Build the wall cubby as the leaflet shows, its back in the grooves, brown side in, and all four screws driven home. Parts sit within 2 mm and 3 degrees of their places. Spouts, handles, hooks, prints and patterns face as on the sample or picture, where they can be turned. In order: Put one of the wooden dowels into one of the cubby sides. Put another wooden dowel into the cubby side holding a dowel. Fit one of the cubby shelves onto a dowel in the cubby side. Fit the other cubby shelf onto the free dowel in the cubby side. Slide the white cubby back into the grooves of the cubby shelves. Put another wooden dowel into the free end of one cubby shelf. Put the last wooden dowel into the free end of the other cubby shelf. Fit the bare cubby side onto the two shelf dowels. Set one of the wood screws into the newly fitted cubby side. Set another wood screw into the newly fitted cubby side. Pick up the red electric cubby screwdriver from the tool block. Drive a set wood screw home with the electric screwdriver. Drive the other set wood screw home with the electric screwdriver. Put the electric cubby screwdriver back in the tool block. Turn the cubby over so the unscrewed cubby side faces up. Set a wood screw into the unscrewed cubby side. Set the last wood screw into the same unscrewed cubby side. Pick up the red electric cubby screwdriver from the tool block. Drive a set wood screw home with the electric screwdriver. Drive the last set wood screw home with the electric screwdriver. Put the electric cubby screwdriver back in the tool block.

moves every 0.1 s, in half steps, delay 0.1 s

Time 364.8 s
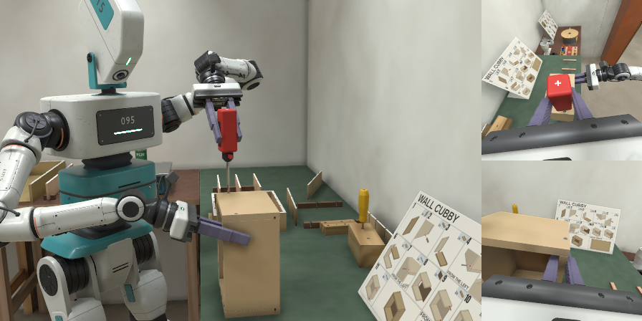C511 R505600510593534511512500401015e367585496 L494549549522570432405499468041e508512664

L497466502
L498482501
hold
hold
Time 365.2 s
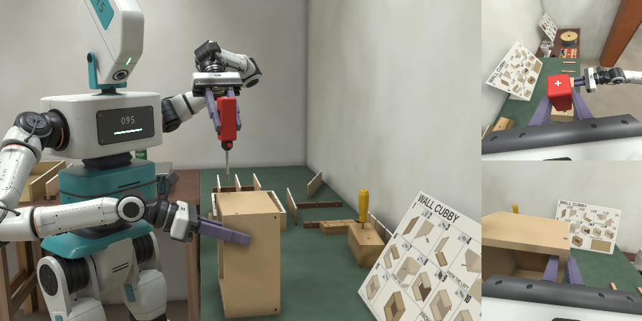C511 R505600510593534512513500401015e367584496 L494542549522569431405499469041e507510664

R499500503500500500525 L523500514503490501500
L550500530508480502500
L572504542511472502500
R497500502 L585512548513466501500e496494517
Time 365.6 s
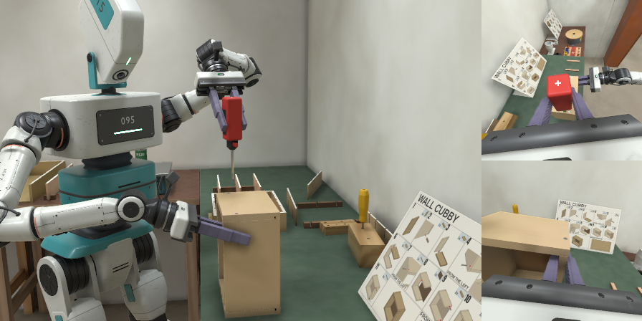C511 R505600510593534512513500401015e367584496 L498542551525571434407499464041e507509665

R486496500 L598522549512462500500e498498515
R472492494 L605530550509460499500e501506513
R455486493 L607538549506460498500e505514511
R440480491 L608542547504462495500e506518510
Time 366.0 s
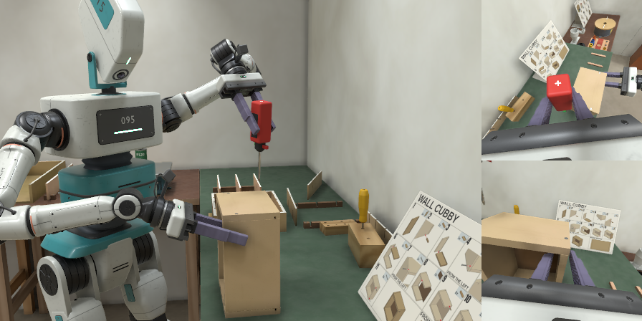C511 R502599509593534512513500401040e364583496 L520547563541577451422502438041e507510668

R429474486 L608546543503464493500e508520505
R426468481500500500526 L606548540501464494500e509522504
R428464472 L605552535498466494500e511524498
R432462463 L604554534496468493500e511526495
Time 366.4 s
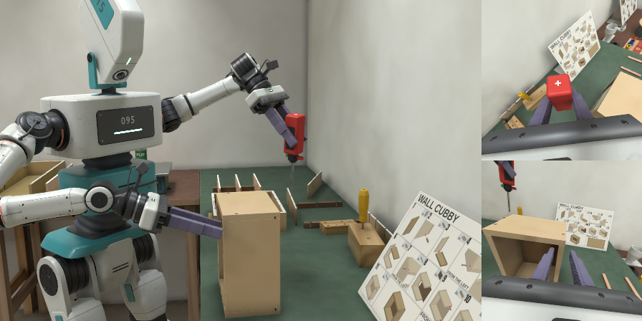C511 R487593506593534511512500401040e350576493 L544557573555576466442506419041e508514670

R434458452 L603554532494468494500e512528493
R435456446 L602554530495470496500e511528488
R436456444 L601556528495472496500e512528481
R437456445 L600556524494472494500
